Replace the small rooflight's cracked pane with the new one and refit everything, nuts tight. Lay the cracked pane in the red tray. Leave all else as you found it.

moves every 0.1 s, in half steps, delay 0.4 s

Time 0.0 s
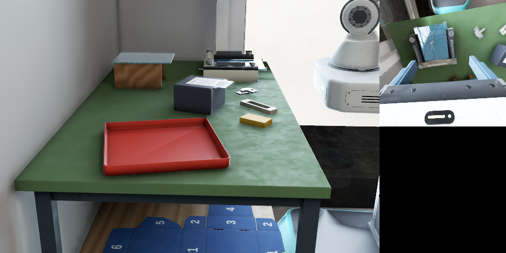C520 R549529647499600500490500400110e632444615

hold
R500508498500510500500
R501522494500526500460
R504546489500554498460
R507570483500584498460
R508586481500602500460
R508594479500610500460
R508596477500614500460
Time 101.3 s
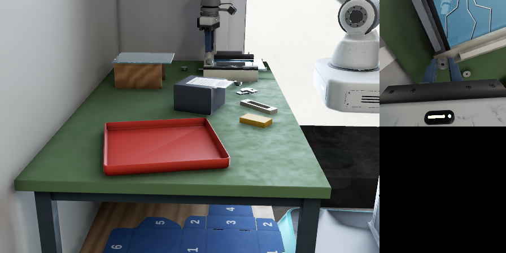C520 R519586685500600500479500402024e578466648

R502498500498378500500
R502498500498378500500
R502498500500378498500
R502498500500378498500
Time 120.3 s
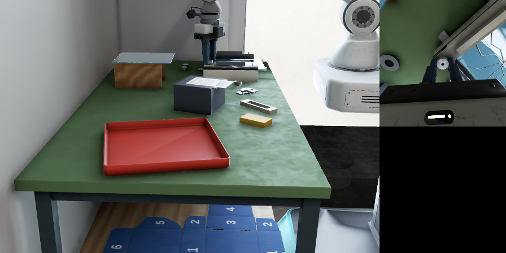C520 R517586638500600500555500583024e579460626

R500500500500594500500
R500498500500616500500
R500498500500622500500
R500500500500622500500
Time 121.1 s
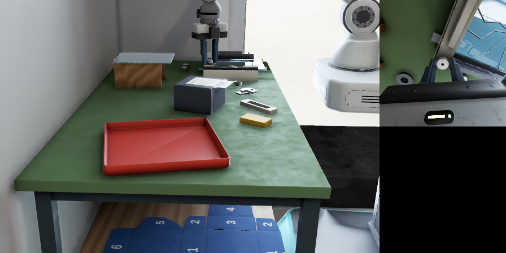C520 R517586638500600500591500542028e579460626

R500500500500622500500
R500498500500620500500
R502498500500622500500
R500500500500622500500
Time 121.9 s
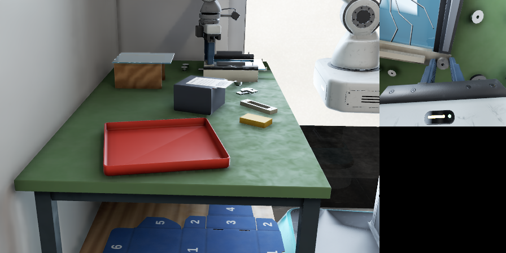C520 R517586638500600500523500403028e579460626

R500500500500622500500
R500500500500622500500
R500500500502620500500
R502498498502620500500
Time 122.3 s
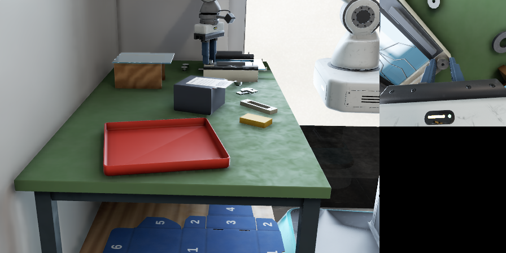C520 R517586638500600500431500428028e578460626

R500498500500622500500
R500500500500622500500
R500500500502622500500
R500500500502622500500
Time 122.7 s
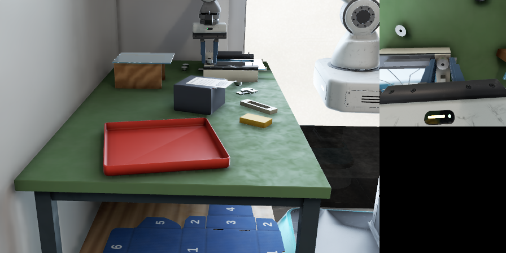C520 R517586638500600500400500497028e578460626

R500500500502614500490
R500500500500572500500
R500500500500528500500
hold
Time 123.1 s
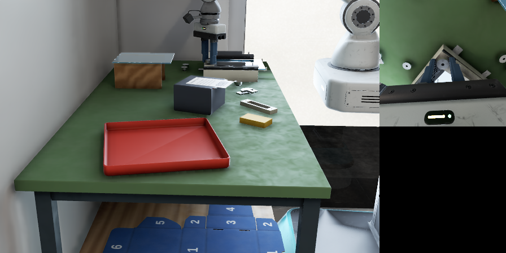C520 R517586638500600500443500582028e578460626

hold
R500498500500498500493
hold
hold
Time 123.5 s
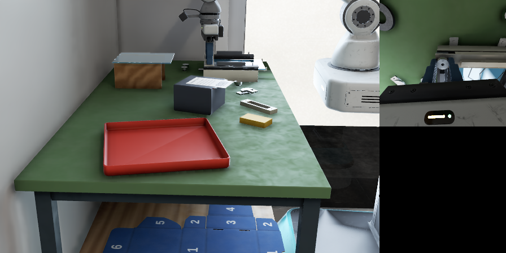C520 R517586638500600500494500600024e578460626

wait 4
R500496500500452500500
R500496500498402500500
R500496500498380500500
R500496500498380500500
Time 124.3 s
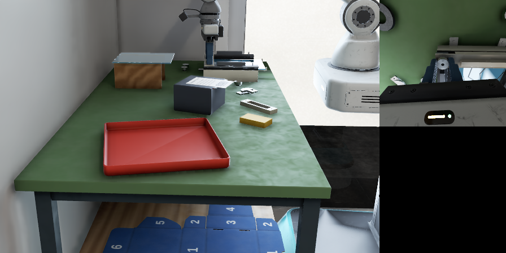C520 R517586638500600500494500600024e578460626

R500496500498378500500
R500496498498378500500
R502496498498378500500
R502496498498378498500
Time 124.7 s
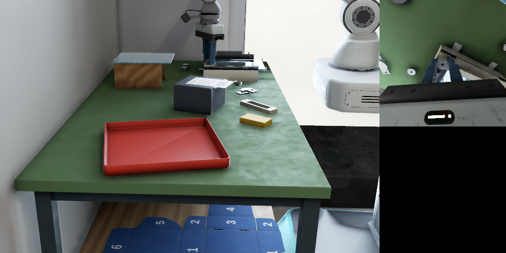C520 R517586638500600501441499581024e578460626

R502496498498378498500
R502496498498380498500
R502496498498378498500
R502496498499378496500
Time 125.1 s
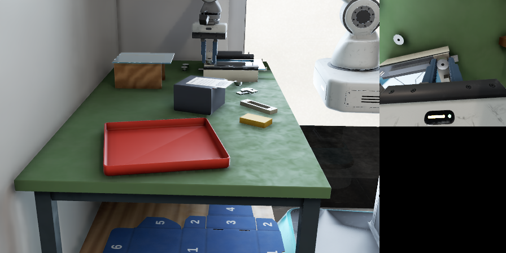C520 R517586638499600501400499506024e579460626

R502496498499378496500
R502496500500378498500
R502496500500378498500
R502496500500378498500
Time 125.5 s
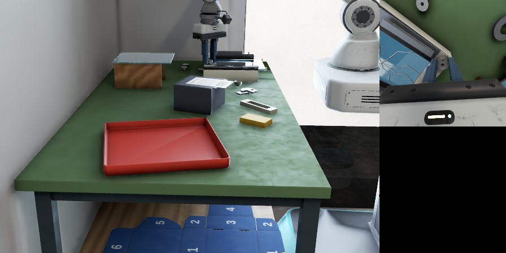C520 R517586638499600500432499427024e579459626

R502496500500378498500
R502496500500378498500
R502496500500380498500
R502496500500380498500
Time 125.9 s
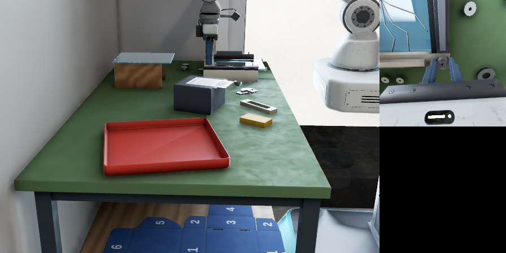C520 R517586638499600500514500401024e579460626

R502496500498378498500
R502496500498378498500
R502496500498378498500
R502496500498378498500
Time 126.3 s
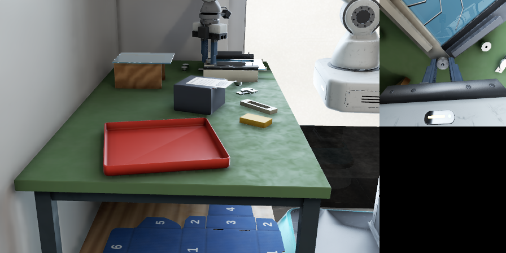C520 R517586638499600500585501448024e579460626

R502496500500378498500
R502496500500386498510
R502496500500428498504
R502496500500472498500
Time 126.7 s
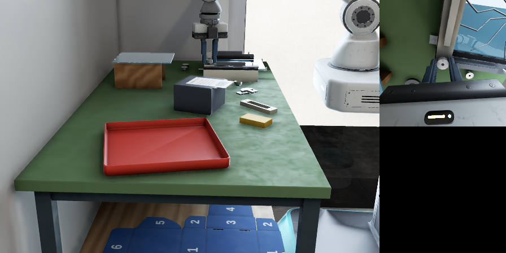C520 R517586638499600500594501533024e579460626

R500500500
R500502500500508500500
R500500500500550500500
R502500500500594500500
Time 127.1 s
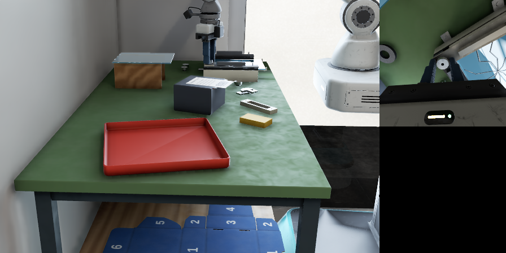C520 R517586638500600500547500589032e579459626

R500500500500618500500
R500500500502622500500
R500498500502622500500
R500500498500622500500
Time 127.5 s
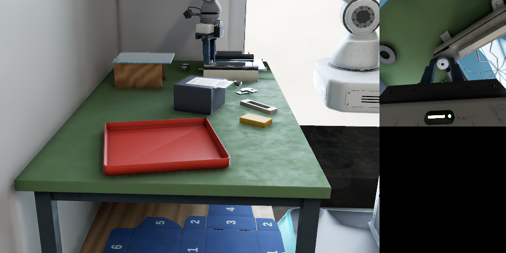C520 R517586638500600500557500582028e579460626

R500500500500622500500
R500500500500622500500
R500498500500622500500
R502500500500622500500
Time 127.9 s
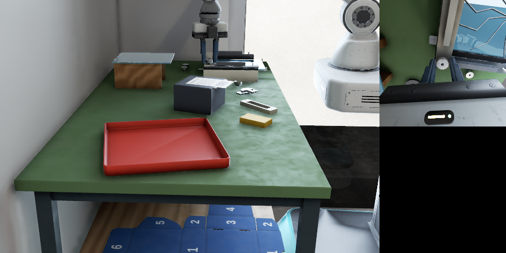C520 R517586638500600500599500510028e579460626

R500500500502620498500
R500500500502620498500
R500498500500622500500
R502500500500622500500
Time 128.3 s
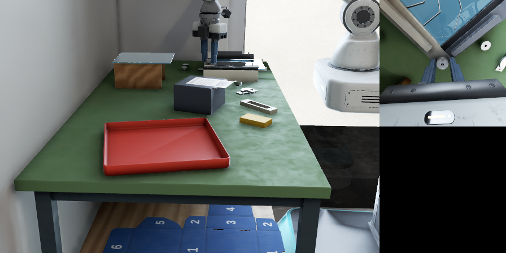C520 R517586638500600500571500429028e579460626

R500500500500622500500
R500500500502622500500
R500498500502622500500
R500498500500622500500
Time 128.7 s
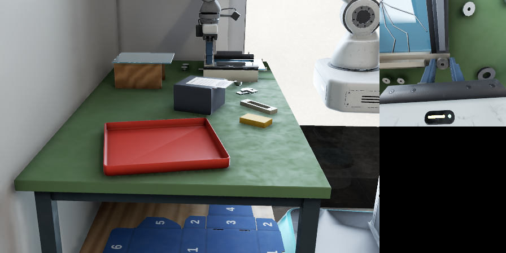C520 R517586638500600500490500400028e579460626

R500500500500622500500
R500500500502622500500
R500500498502622500500
R500500498500622500500
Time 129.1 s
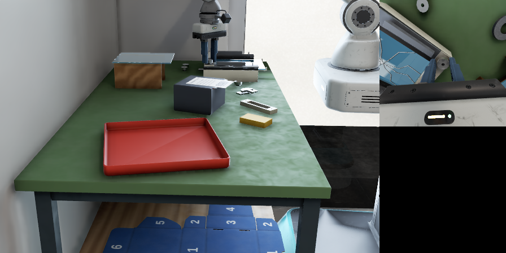C520 R517586638500600500417500445028e579460626

R502500500500620500500
R500500502502620500500
R500500500502622500500
R500500500502614500489
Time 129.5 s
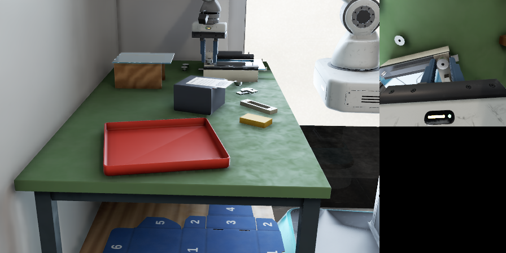C520 R517586638500600500402500519028e579460626

R500498500500572500500
R500498500500528500500
hold
hold
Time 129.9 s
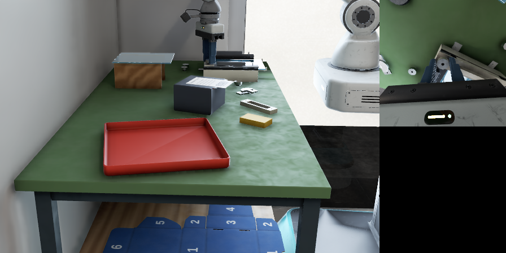C520 R517586638500600500462500593028e579460626

hold
R500500500500450500500
R500498500500402500500
R500498500498380500500
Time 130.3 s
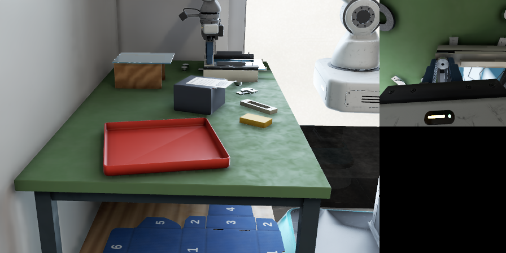C520 R517586638500600500494500600023e579460626

R500498500498378500500
R500498500498378500500
R500498498498380500500
R500498498498380500500
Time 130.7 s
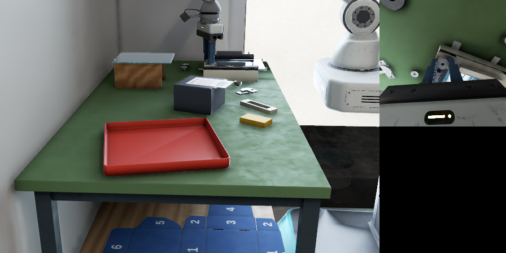C520 R517586638500600500451500587023e579460626

R502498498498378498500
R502498498498378498500
R502498498498378498500
R502498498498378498500
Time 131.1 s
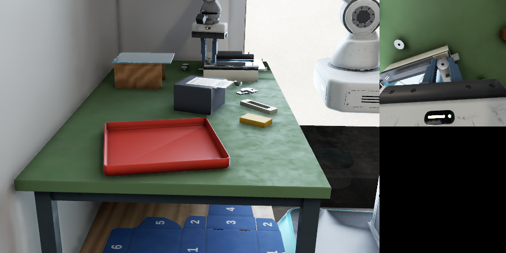C520 R517586638499600501402499517023e579459626

R502498498498378498500
R502498498498378498500
R502500498498378498500
R502500500500380498500
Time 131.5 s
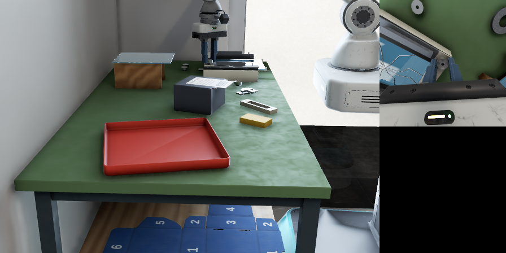C520 R517586638499600501424500434023e579459626

R502498500500380498500
R502498500500378498500
R502498500500378498500
R502498500500378498500
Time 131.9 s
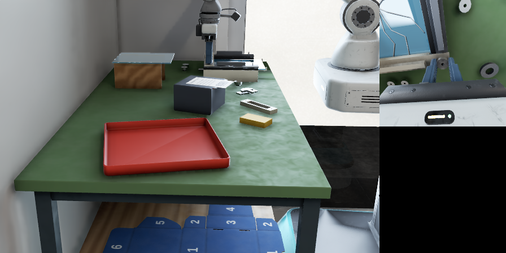C520 R517586638499600500492500400023e579459626

R502500500500378498500
R502500500500378498500
R502498500500378498500
R502498500500378498500
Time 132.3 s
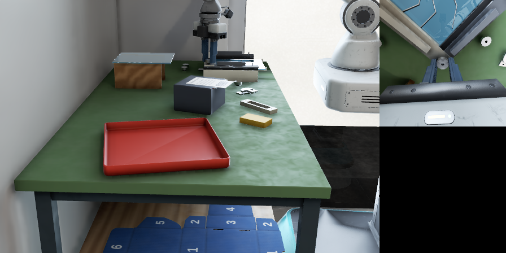C520 R517586638499600500579501439023e579459626

R502498500500378498500
R502498500500378498500
R502500500500386498510
R502500500500428500505
